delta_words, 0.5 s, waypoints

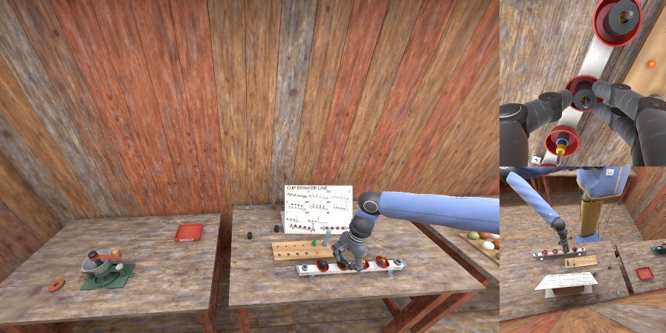R 449 786 466, 2 100 2, -37 -1 93, 24, tips 0 -24 176, 15 21 179, -15 25 178. Base. Camera 884, 0 50 87, 100 0 0

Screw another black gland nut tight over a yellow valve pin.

R left 24 up 36 away 11 ccw 11 open 22t500488500i500513499m500509500 B500500500
